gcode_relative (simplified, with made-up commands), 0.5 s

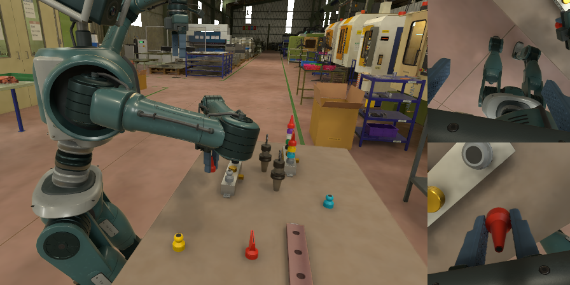R 375 -45 64, -1 -1 -100, -83 -56 1, 27. L 314 160 416, 0 0 -100, 0 -100 0, 110. Base. Camera 108 -860 457, 30 89 -34, 95 -31 2

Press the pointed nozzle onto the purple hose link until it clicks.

T1 G91 G1 X57.5 Y34.5 Z77.8 A0.0 B0.0 C0.0 S0.4
